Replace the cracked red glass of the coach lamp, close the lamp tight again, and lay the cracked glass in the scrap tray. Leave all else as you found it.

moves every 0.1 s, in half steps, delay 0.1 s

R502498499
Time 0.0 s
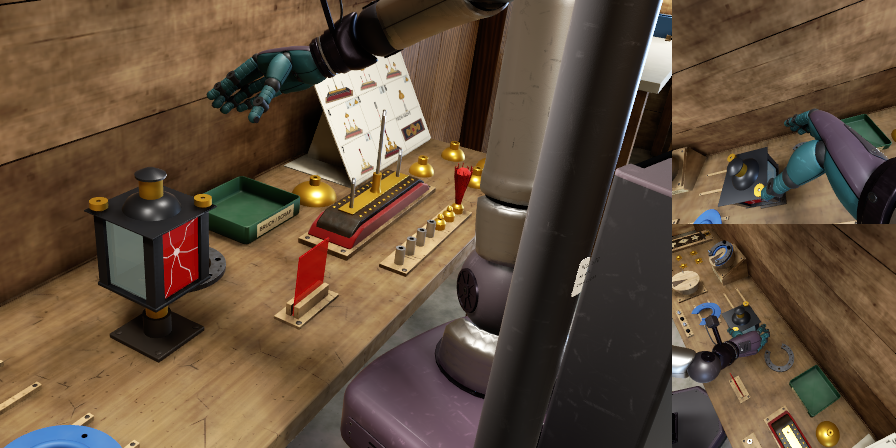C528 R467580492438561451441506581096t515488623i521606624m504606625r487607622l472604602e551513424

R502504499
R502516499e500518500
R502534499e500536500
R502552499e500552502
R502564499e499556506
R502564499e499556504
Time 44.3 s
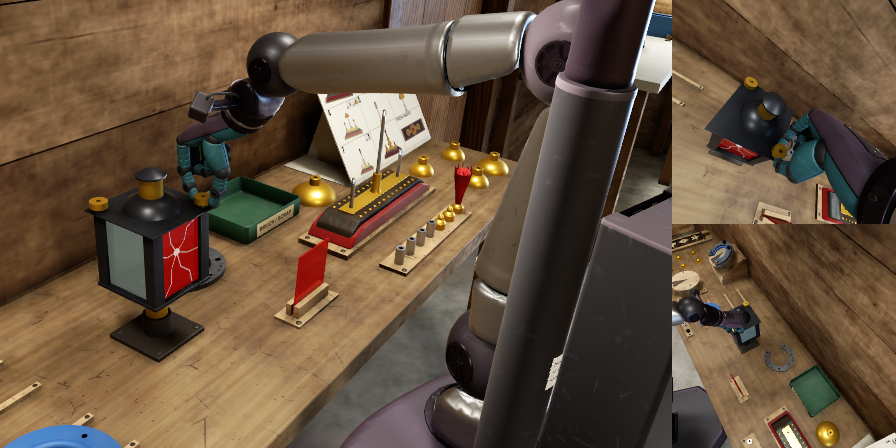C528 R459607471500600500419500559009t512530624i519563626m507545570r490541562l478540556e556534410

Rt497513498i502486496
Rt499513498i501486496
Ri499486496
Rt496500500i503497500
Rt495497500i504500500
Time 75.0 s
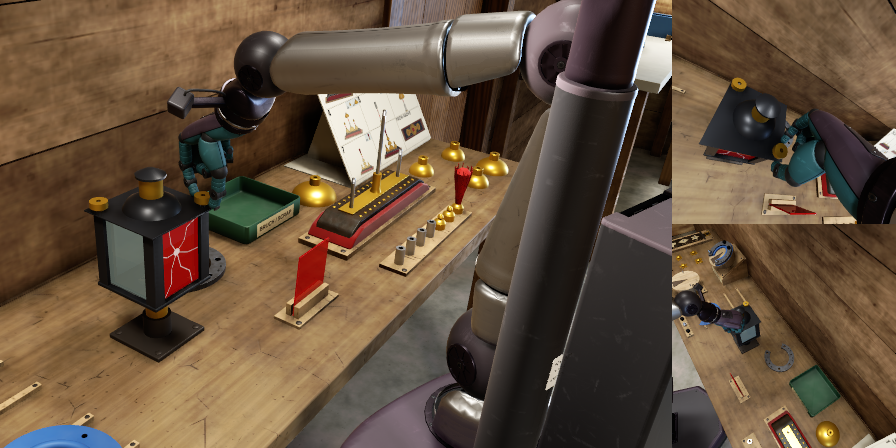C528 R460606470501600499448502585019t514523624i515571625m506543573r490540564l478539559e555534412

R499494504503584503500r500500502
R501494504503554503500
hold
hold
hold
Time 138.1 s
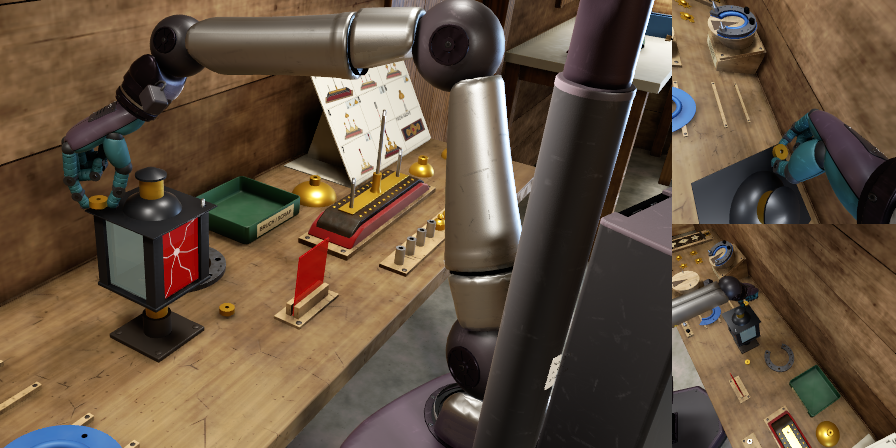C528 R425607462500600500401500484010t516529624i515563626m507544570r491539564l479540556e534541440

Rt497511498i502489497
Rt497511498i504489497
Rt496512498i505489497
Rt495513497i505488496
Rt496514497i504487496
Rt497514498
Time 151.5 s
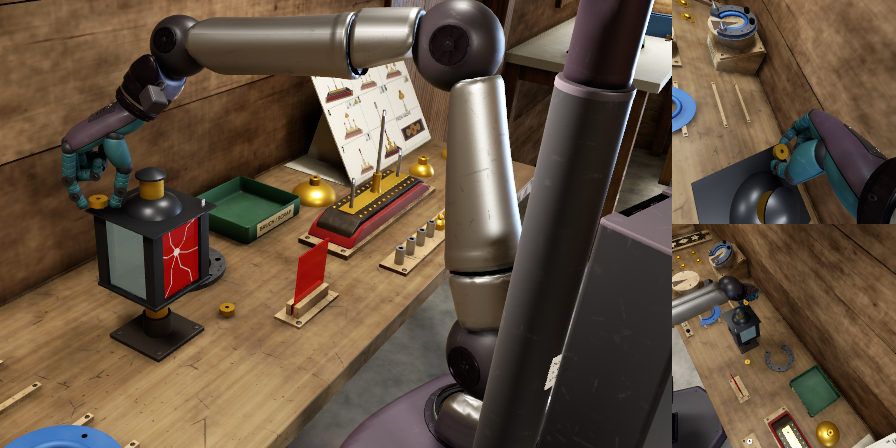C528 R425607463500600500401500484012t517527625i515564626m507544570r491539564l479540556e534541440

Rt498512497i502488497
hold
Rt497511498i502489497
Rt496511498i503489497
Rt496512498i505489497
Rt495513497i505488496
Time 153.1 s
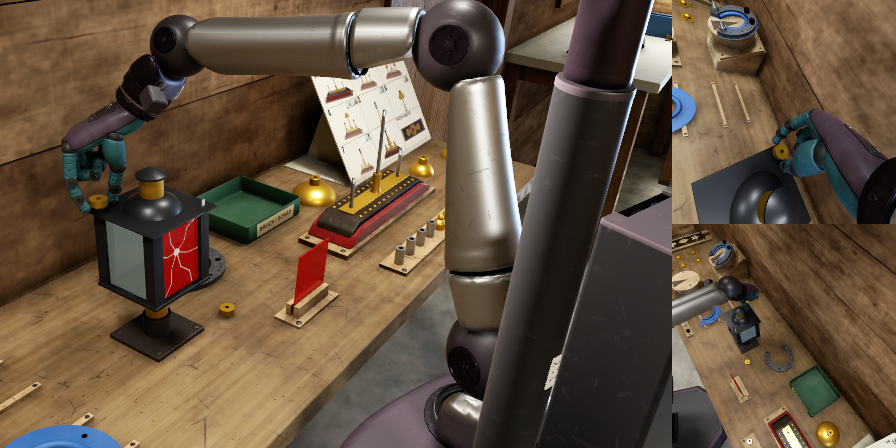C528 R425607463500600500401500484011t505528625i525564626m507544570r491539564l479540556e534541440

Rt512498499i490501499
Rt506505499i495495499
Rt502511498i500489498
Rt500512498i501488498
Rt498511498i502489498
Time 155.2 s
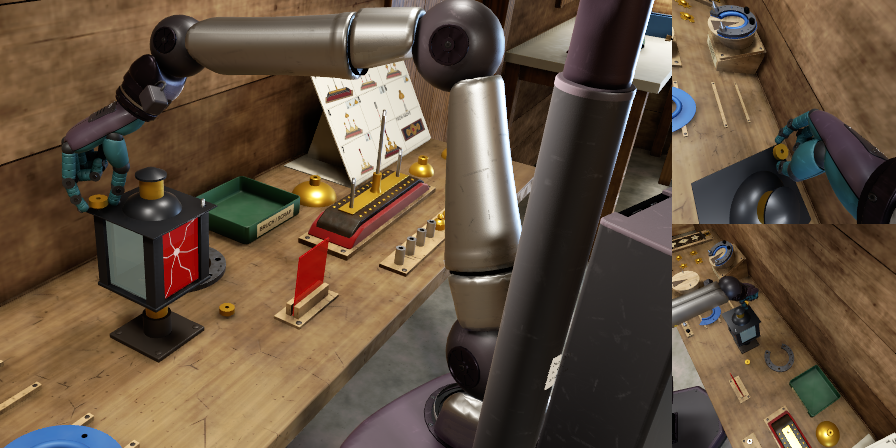C528 R425607463500600500401500484015t511526625i520567626m507544570r491539564l479540556e534541440

Rt503509498i498491498
Rt501512498i501488498
Rt498511498i501489498
Ri502489498
Rt497511498i503489497
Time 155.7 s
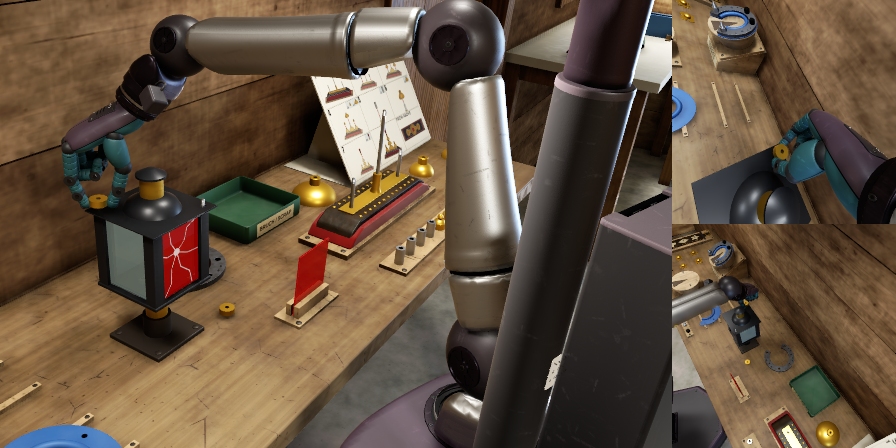C528 R425607462500600500401500484010t515529624i515563626m507544570r491539564l479540556e534541440

Rt497511498i504489497
Rt496512498i505489497
Rt496513498i505488497
Rt497514498i504487497
Rt498514498
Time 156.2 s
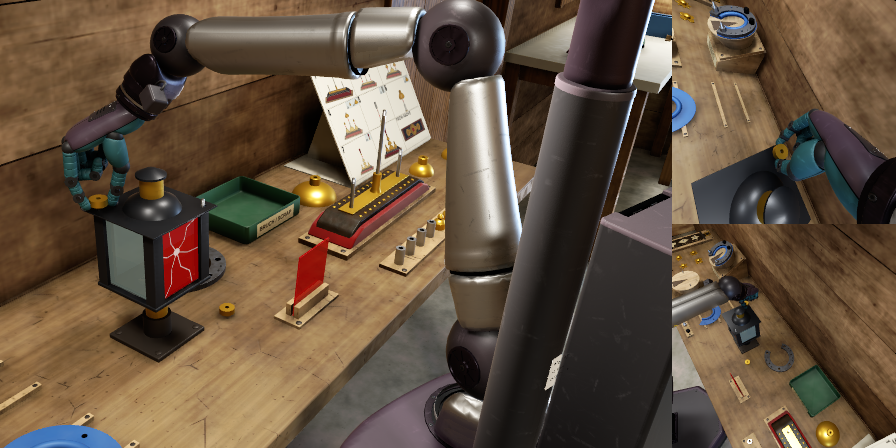C528 R425606463500600500401500485006t507531625i525560626m507544570r491539564l479540556e534541440

Rt500514498i500487497
Rt496503499i502498499
Rt496500499i504501499
Rt496498500i504502500
Rt500496500i501504500
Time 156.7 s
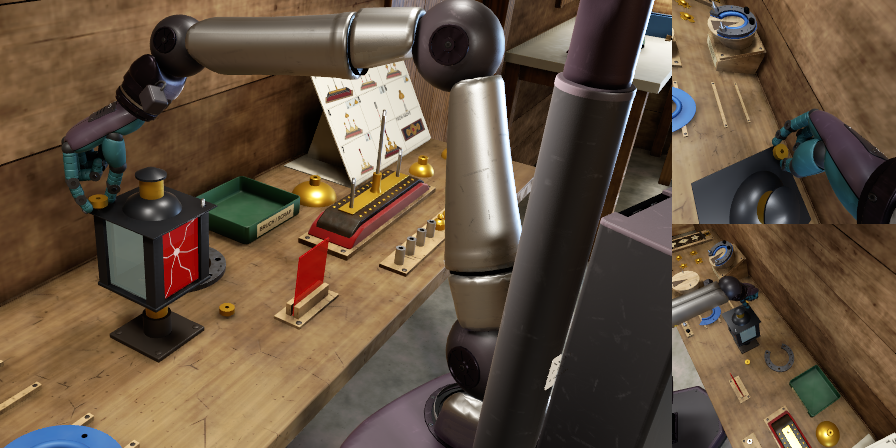C528 R425607463500600500401500485004t500533624i530559626m507544570r491539564l479540556e534541440

Rt506493500i494507500
Rt513492500i487507500
Rt515494500i486505500
Rt510499500i491500500
Rt505506499i497493499
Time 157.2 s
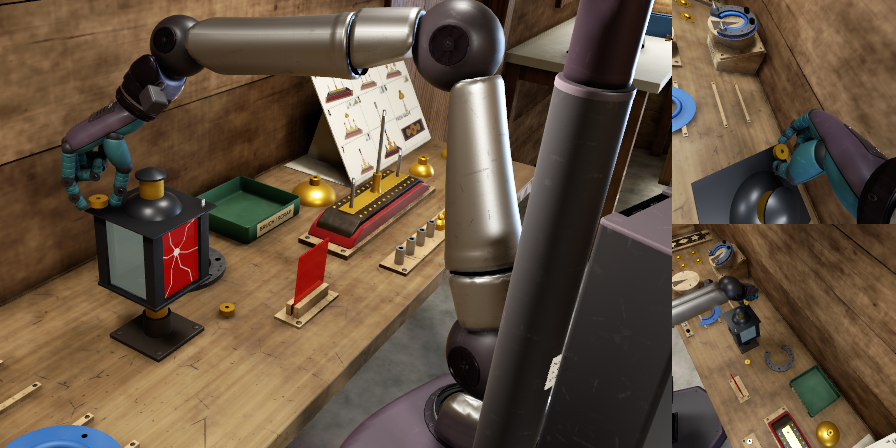C528 R425607463500600500401500484016t516525625i516567626m507544570r491539564l479540556e534541440

Rt501512498i500488498
Rt500512498i501488498
Rt498510498
Rt498510498i502489497
hold
Rt498511498i503490497
Ri503490497
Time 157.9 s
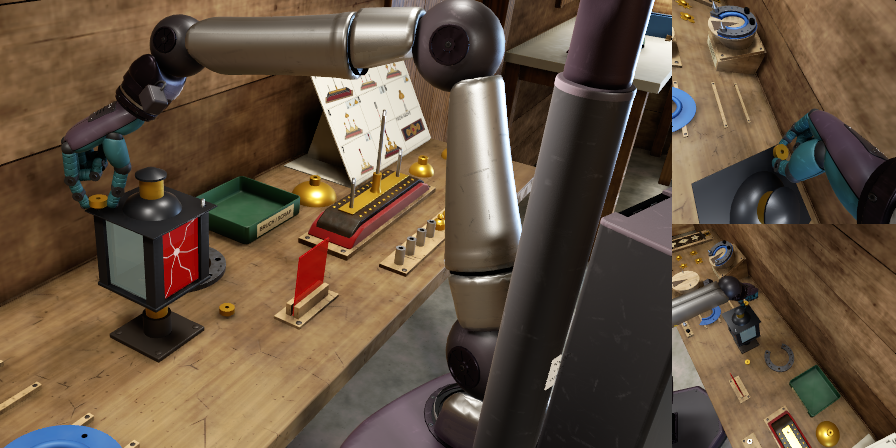C528 R425607462500600500401500484009t515529625i516562626m507544570r491539564l479540556e534541440

Rt498511497
Rt498511497i502489497
hold
hold
Rt500507499i501494498
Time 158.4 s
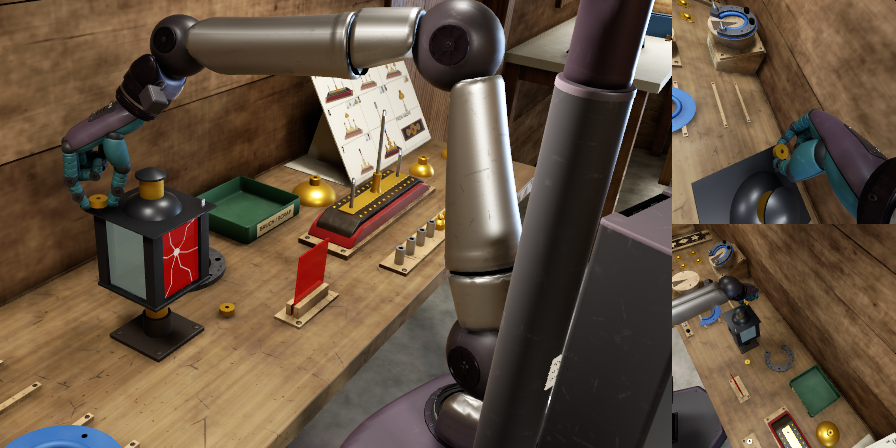C528 R425607463500600500401500485009t512529625i519562626m507544570r491539564l479540556e534541440

Rt499500499i501500499
Rt498496500i502505500
Ri501504500
Rt501497500i499503500
Rt503498500i497501500
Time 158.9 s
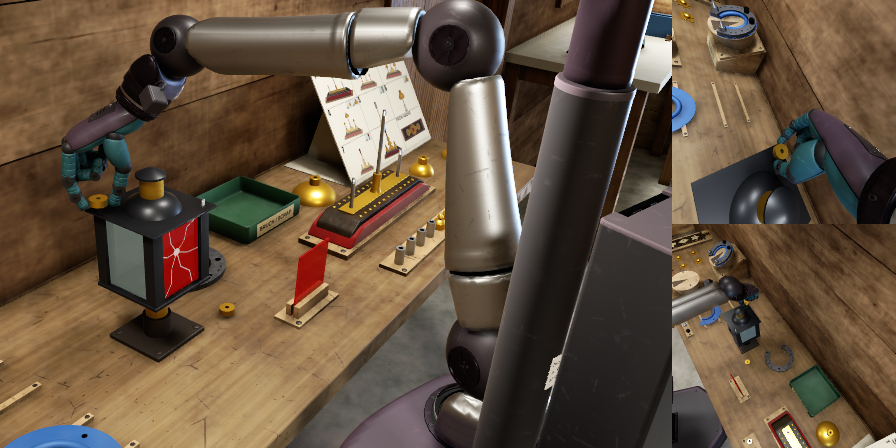C528 R425607463500600500401500485014t511526625i521567626m507544570r491539564l479540556e534541440

Rt504499500i496501500
Rt499500500i501500500
Rt500501500i498501500m500500502r500500501l500500501
Rt501500500i497501499m499499504r499500502l500500502
Ri497501499
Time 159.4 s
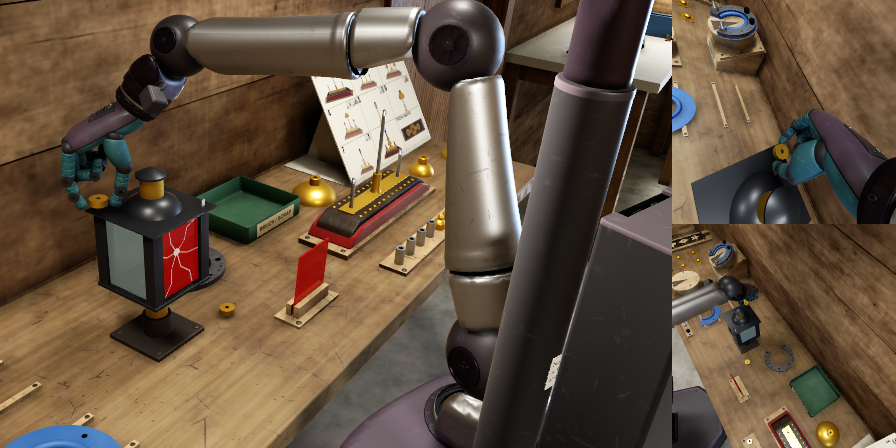C528 R425607463500600500401500484016t513525625i516568626m507544572r490539565l479540557e534541440

R502496500500504500500t502498500i499502500m499500502r500501501
R502492500500510500500i500502500r500501501l500499501
R502490499500530500500
R504492499500562500500
R502494499500590500500
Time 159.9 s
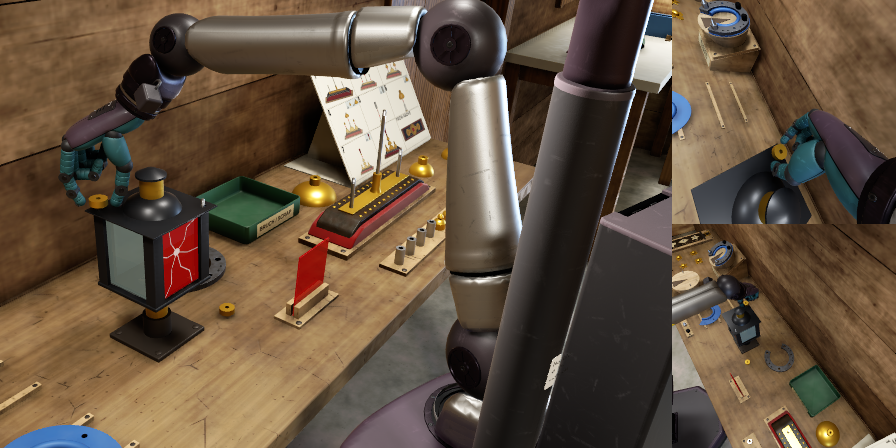C528 R425606463500600500400500499019t515523625i515570625m506544574r490540566l479539559e535540436

R502496499500606500500
R502494499501610502500
R502494500501592502500
R502494500503558503500
hold
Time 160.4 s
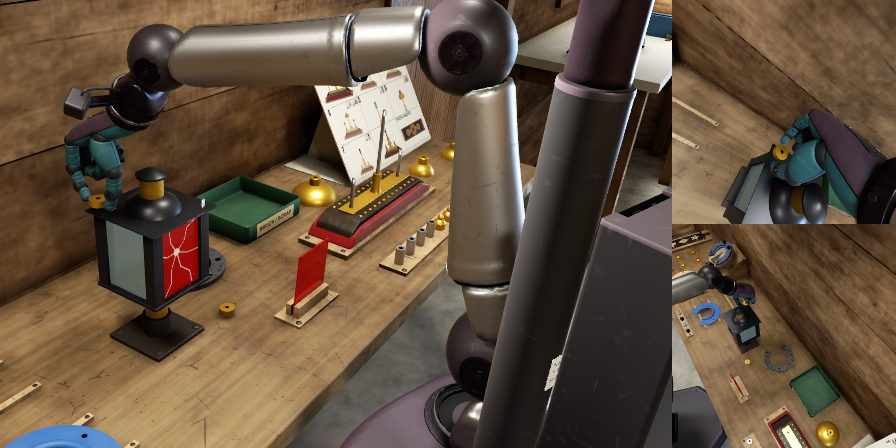C528 R425606462500600499420500560019t515523625i515570625m506544574r490540566l479539559e533538424

hold
hold
R504498501500502500500
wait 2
Rt500506500i500496500
hold
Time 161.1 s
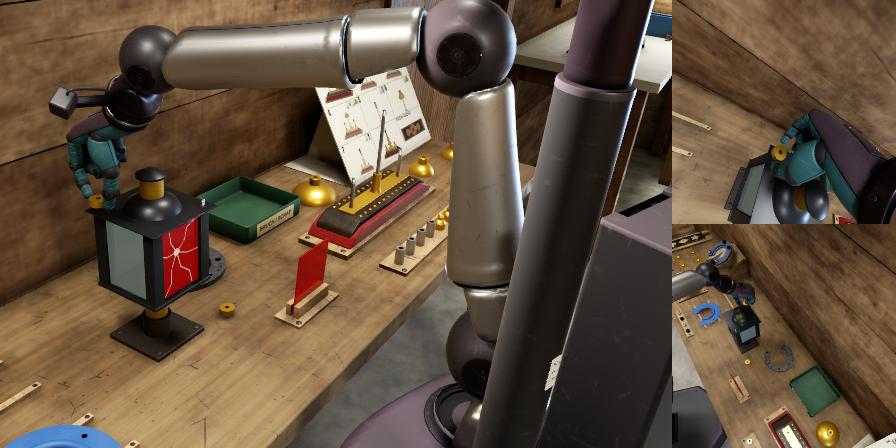C528 R425605463500600500423500564018t515523625i515570625m506544574r490540566l479539559e533538424

Rt500506500i500495500
Rt500501500i500495500
Ri500495500
Rt500502499i500499500
R502500499t500508498i500496498r500500499
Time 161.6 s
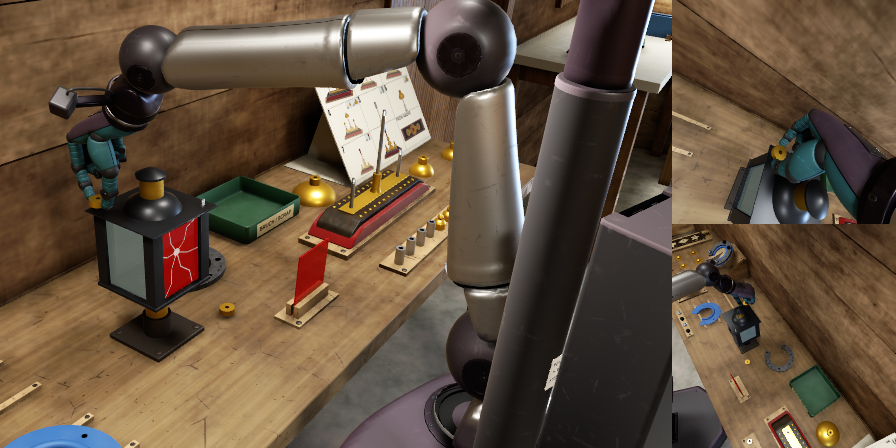C528 R425605463500600500423500564012t515527625i516564626m506544574r490540566l479539559e533538424

Rt501513497i501491497m500500497r500500497l500500498
R502498499500494500500t501516496i501488496
R502498499500466500500m500500497r500500497l501500497
R502498500500432500500t501512497i501490497m500500497r500500497
R504498501500406500500t501507498i501494499m500500497r500500497l501501498
R503498503500394502500i501495499m500500497r500500497l500500498
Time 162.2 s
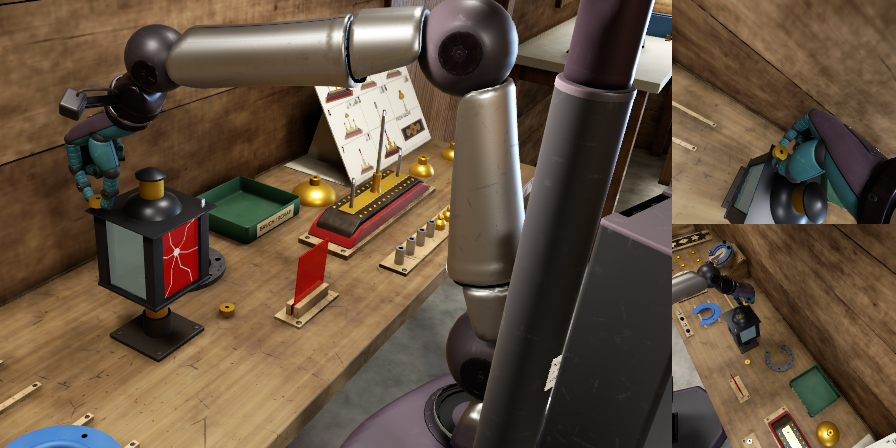C528 R425606462501600500411501546009t516529624i515564625m506544570r490540562l479539556e535538427

R502498500500388502500t499508498i501493498m500500497r500500497l500500498
R502498500498386501500t498508498i501491498m500500497l500500498
R502498500498384501500t498510497i502490497m500500497r500501498l500501498
R502498500497388503500t498511497i502489497m500500497r500501498l500501498
R502498500497416503500t498513496i502488496
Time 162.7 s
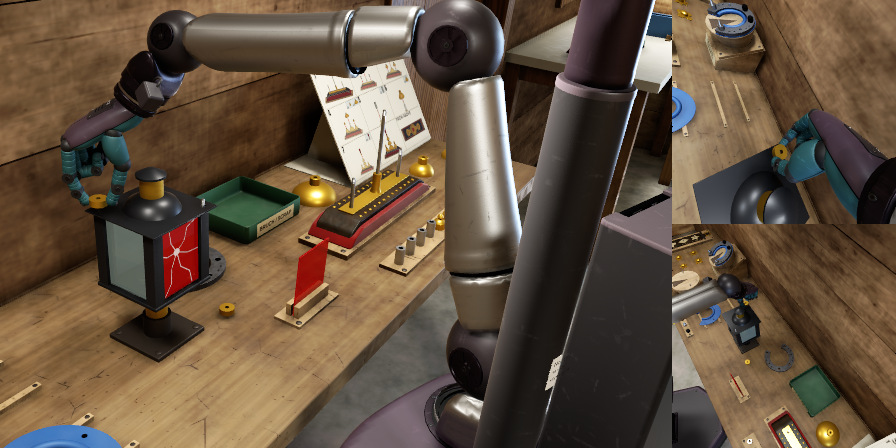C528 R425606462501600500404501471009t517529624i516563625m506544565r490541558l479540553e532544445

R502496500m500501498r500501499l500501499
Rl500501499
R502494500r499501499
R502494500500498500500
R502494500
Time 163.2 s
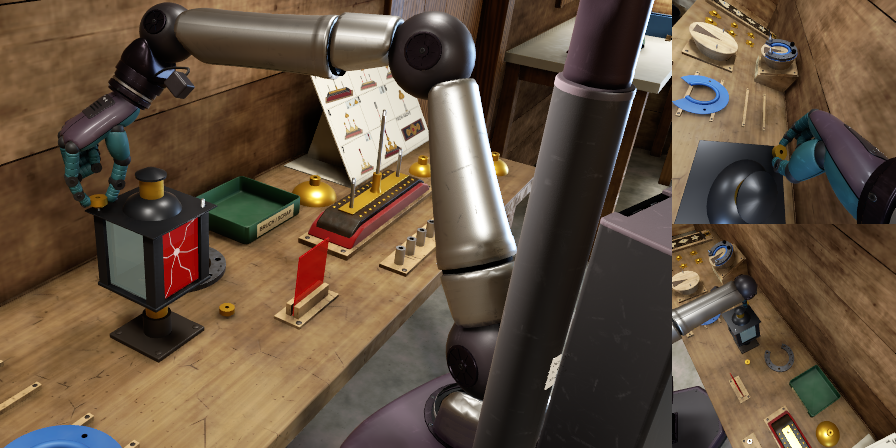C528 R425605462500600500417500445009t515529624i516563625m506545563r490542556l478542551e529547451

Rr500501499
hold
hold
R504500499500506500500t500507498i501494498
R504504501500516500500t500501500i500499500
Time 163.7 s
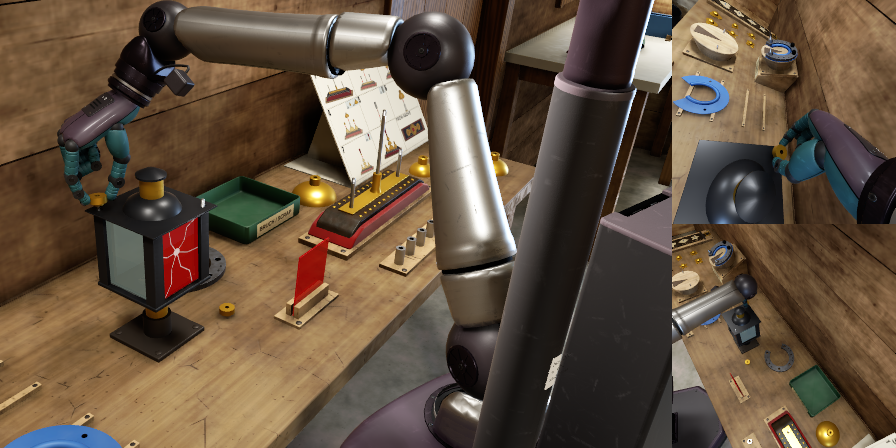C528 R425605463500600500417500444009t515530624i516563625m506545563r490543556l478542551e529547450

R502504499500544500500t500498500i500502500
R502502500500574500500t500496500i500504500
R502498499500596500500t500496500i500504500
R504498499502604500500
R504496499501608502500t500498500i500502500m500499505r500500503l500498504
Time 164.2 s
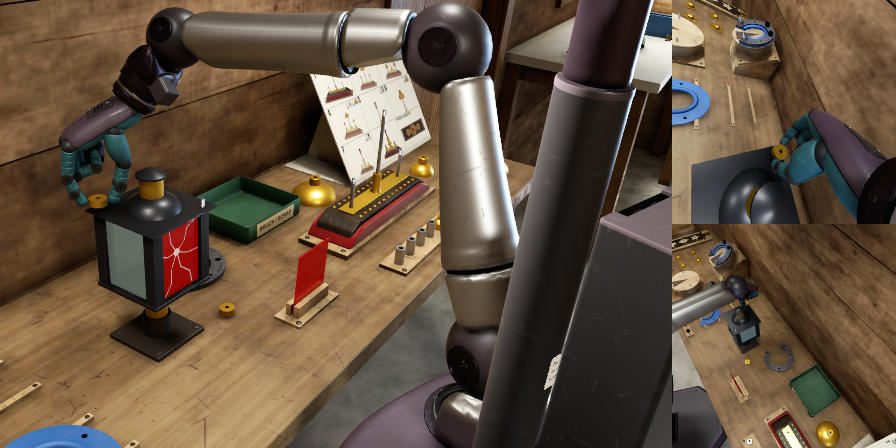C528 R425606462501600499402501482016t515525624i516568625m506545563r490543556l478542551e534541438

R504496501501608502500i500502500m500499506r500499504l500499503
R502496500501610502500m500500506r500498507l501498506
R502496500501604502500m500500503r500499504l501500503
R502496500501576502500m500500502r500500504l500500503
R502494500m500500502r500500502l500500502
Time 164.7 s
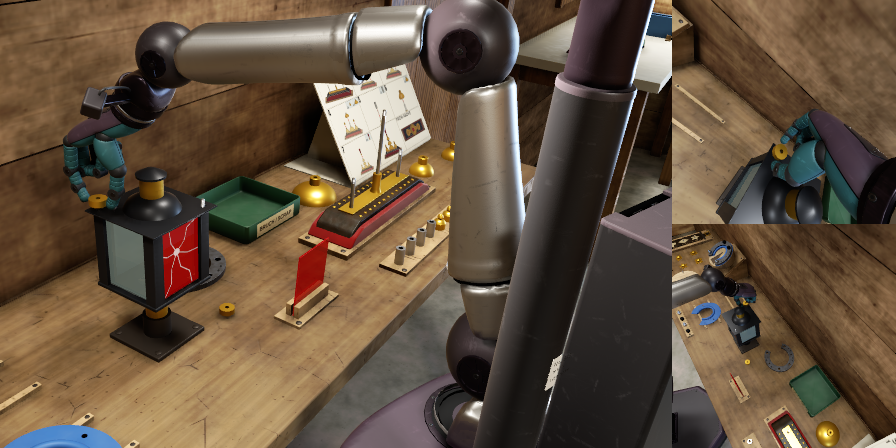C528 R425606462500600499415501553018t515524624i516570625m506544569r490541562l479540557e533538424

Rm500500502r500500502
Rm500500502r500500502
Rm500500502l501500501
Rm500500502r500499501
Rt500504500i499496500m500500502r500499501
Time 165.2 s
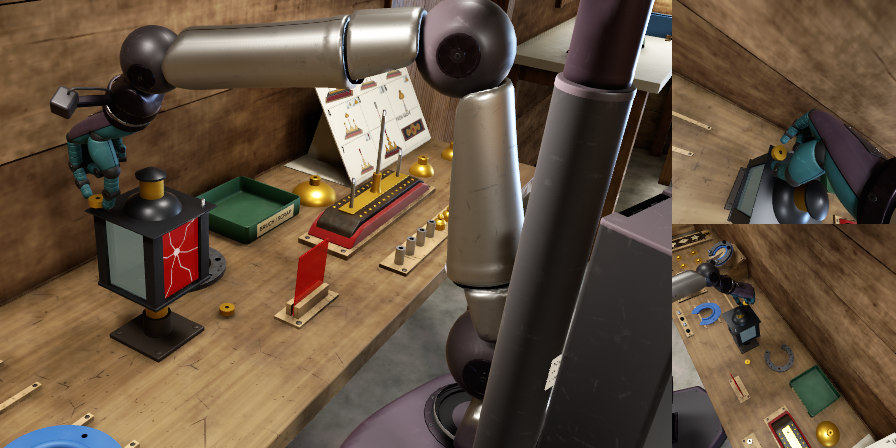C528 R425605463500600500422500563018t515524624i516570625m506544573r490541566l479540559e533538423

hold
Rt500504500i500496500m500500501
Rt500501500i500495500
Rt500499500
Ri500495500
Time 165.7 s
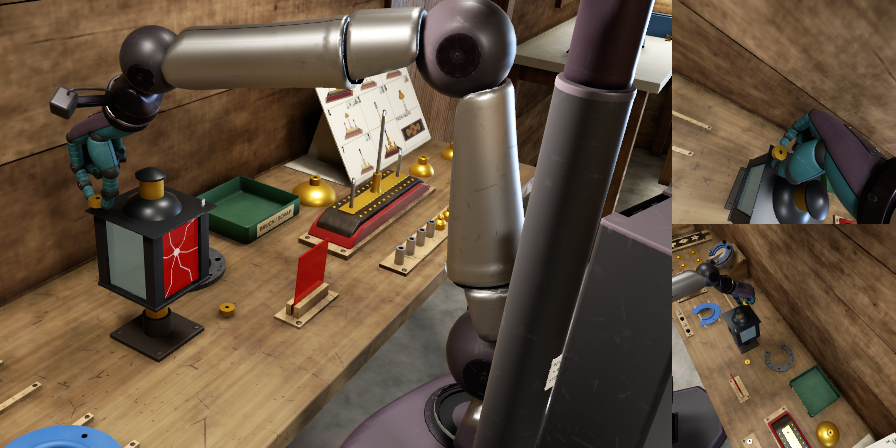C528 R425605463500600500422500563013t515526624i515565626m506544574r490540566l479540559e533538423

Rt500504499i500498499
Rt501510498i501494498m500500498r500500498l500500499
Rt502514497i502490497m500500497r500500497l500500497
Ri502489497m500500497
R504498499500482500500t501512497i501488497m500500497r500500497l501500498
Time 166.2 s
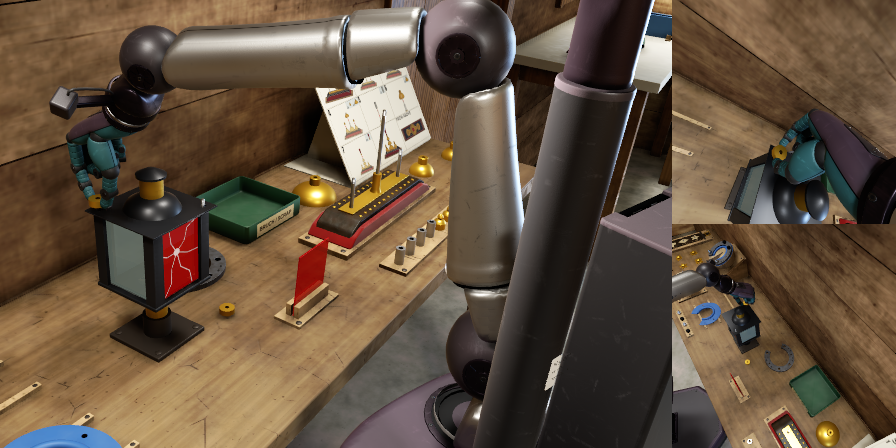C528 R425605463500600500422500563010t515529624i516563625m506544571r490540564l479540557e533538423

R502500499500450500500t501513497m500500497r500500497l501501498
R504500499500420500500m500500497l501501498
R504500501500402500500i502488496m500500497r500500497l500500498
R502498500500394502500t502512497m500500497l500500498e506516578
R502498500500390502500m500500497r500501497l500500498
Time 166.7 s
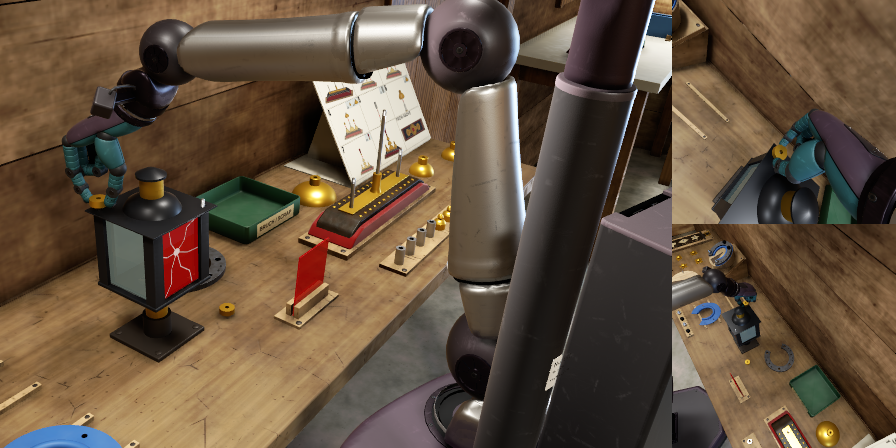C528 R425606462501600500402501518009t514529624i515563625m507544567r490540560l479540554e535538431

R502498500500388502500
R504498501498386501500m500500497r500501498l500501498
R504498501498398501500
R504498501498430501500
Ri502489497m500501499r499501499
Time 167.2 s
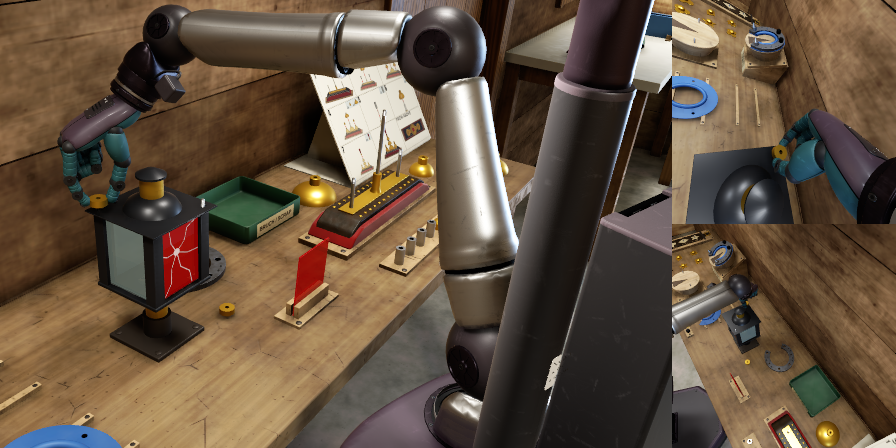C528 R425605462500600500414500450010t515529624i515563625m507544563r490541557l478541551e530546449

R504496501
hold
R502494500r500502499
R502494500
hold
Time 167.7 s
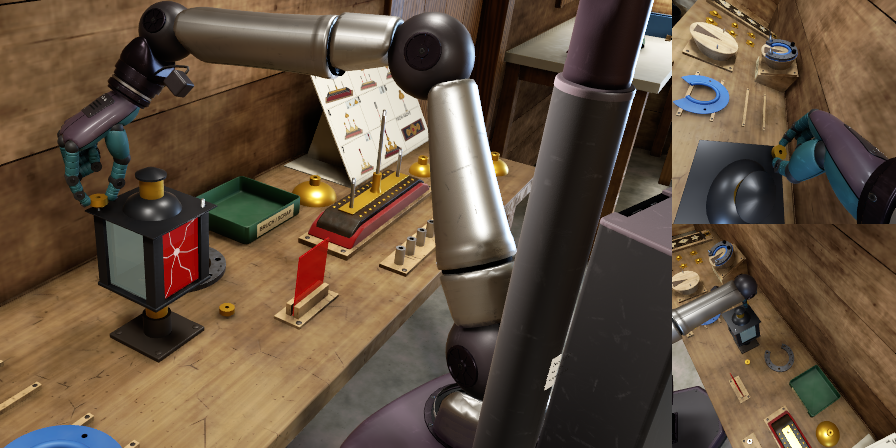C528 R425605463500600500417500445010t515529624i516563625m507545562r490543556l478541551e529547451

hold
hold
R504484499500502500500
R505468497500506500500
R505442489500516500500t503512497i501488496
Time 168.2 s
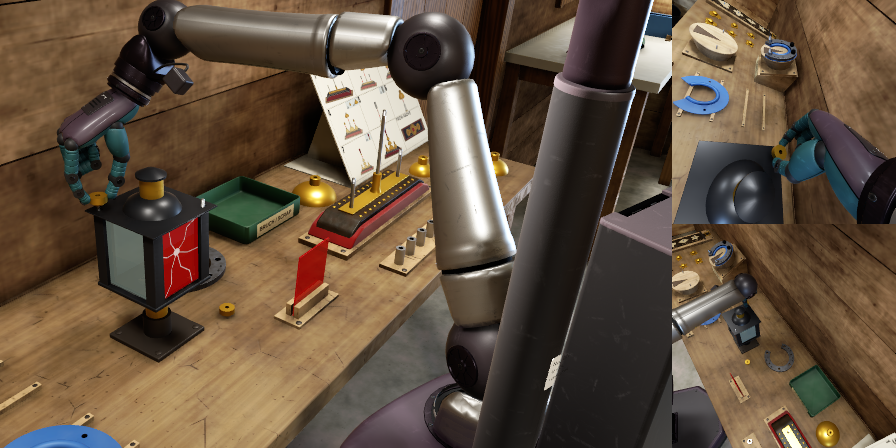C528 R425603463500600500416500446010t515529624i516563625m507545562r490543556l478541551e529547450

R504426476500526500500
R505424448500536502500
R506438417500544502500
R508468393500548500500
R508498385500550500500
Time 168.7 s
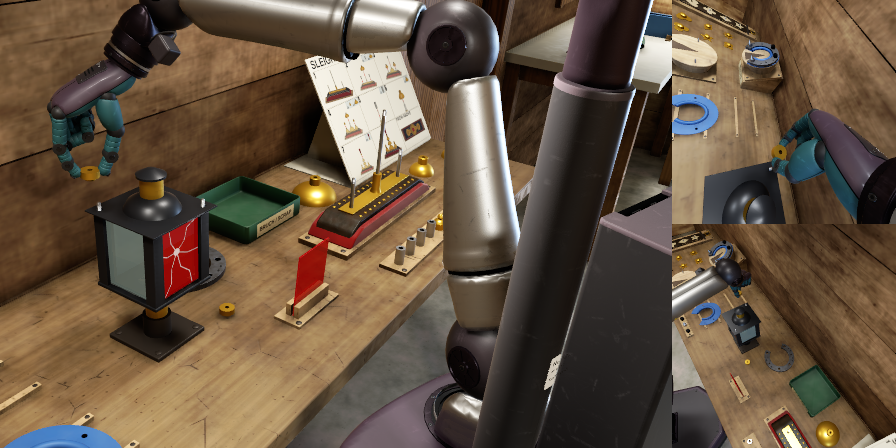C528 R426591451500600499405500468010t516529624i515563625m507545562r490543556l478541551e535540437

R508538399500550500500
R507572423502550500500
R508604452502548500500
R506624475500548502500
R504636491500546502500
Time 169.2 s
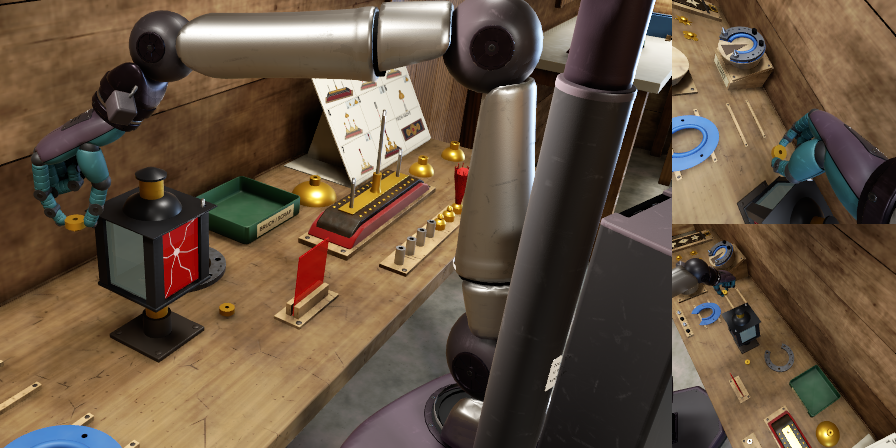C528 R427606437501600500400501502010t516529624i515563625m507545562r490543556l478541551e540537425

R503640497500546502500
R502642499500546500500
R503644497500546500500
R503642497501546502500t501513497
R505642497501544502500
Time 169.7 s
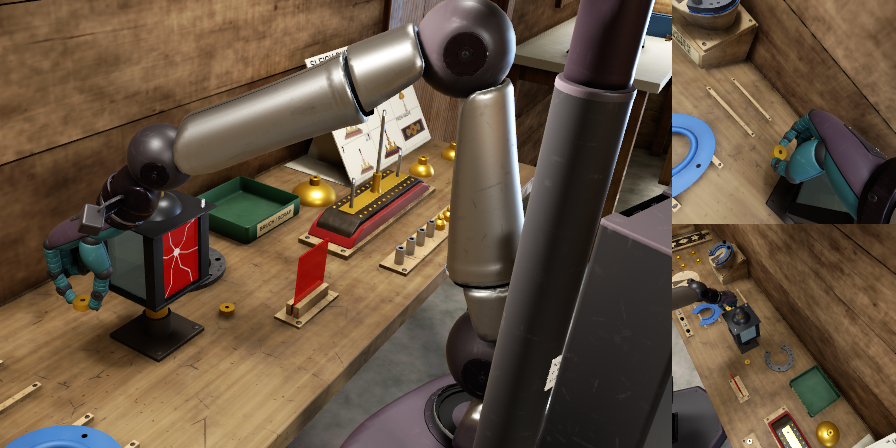C528 R427638436500600500407500536010t516529624i515563625m507545562r490543556l478541551e530539423

R504632499501542502500
R504618499500538500500
R502592500500528500500
R502564500500518500500
R502536500
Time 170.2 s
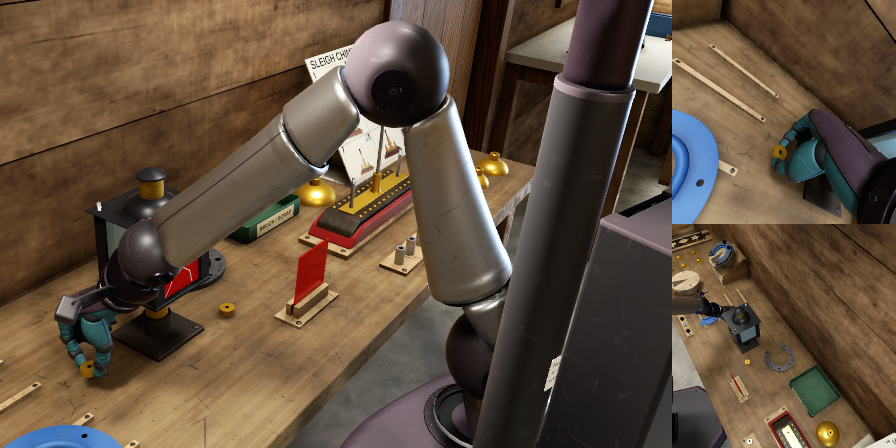C528 R427658436500600500416500554010t515529624i515563625m507545562r490543556l478541551e514544412

hold
hold
hold
hold
R502498500500502502500t500506498i501494498
Rt500501500i500499500
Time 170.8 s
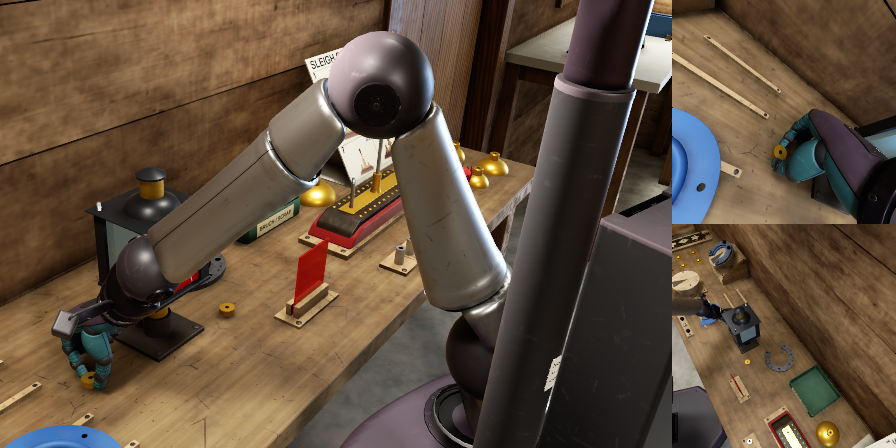C528 R427660436500600500417500556010t515529624i515563625m507545562r490543556l478541551e512545410

Rt500498500i500502500
R504498499500500500500t501496500i500504500
Rt500494500i500507500m500500502r500499502l500499501
Rm500499506r500496503l501497503
R502498500t500498500r500499505l500498505
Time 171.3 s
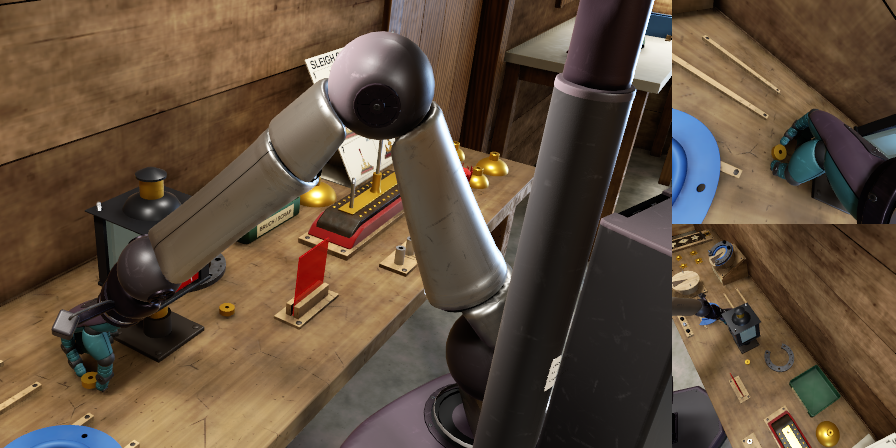C528 R427660436500600500417500556020t515522625i515571625m507544566r490541558l479539553e512545410

Rm500500506r500499503
Rm500500506r500501505l500500502
Rl501500502
Rm499499503r500501503
Rr500500502l501500502
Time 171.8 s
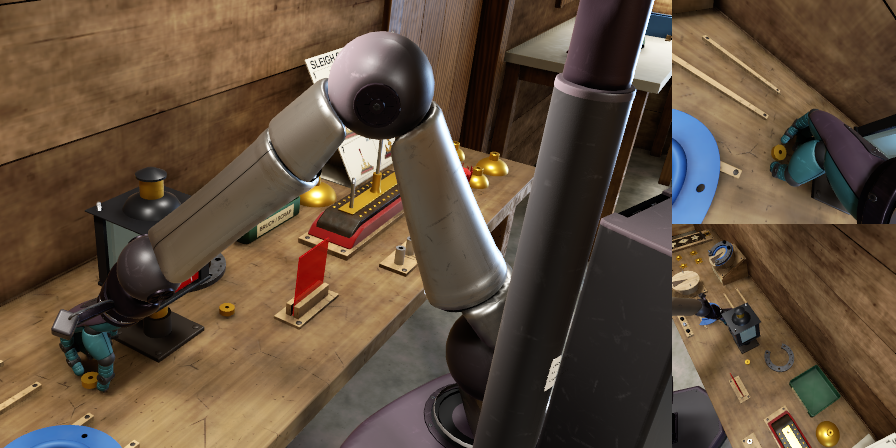C528 R427660436500600500417500556020t515522625i515571625m506543574r490541565l479539558e512545410

Rm500500501l500500502
hold
R502496499t500494500i500506500r500499501
R502478499t500490500i500510500l500500501
R502454500500500502500
R503422503495502505500
R504398501492502506500
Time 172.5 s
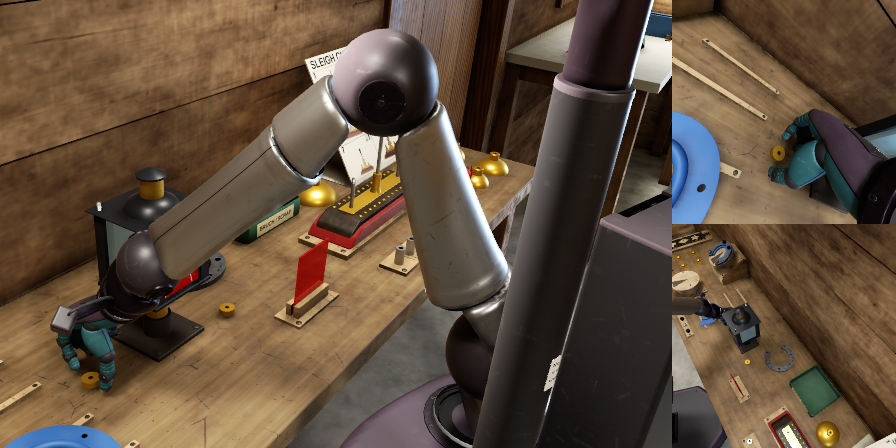C528 R427654436499600499417500556034t515513625i515581625m507544574r490540566l478539560e516543412

R504378501487502509500
R504368501487500509500
R506362501487500511500
R506360501487502511500
R507360506485502511500
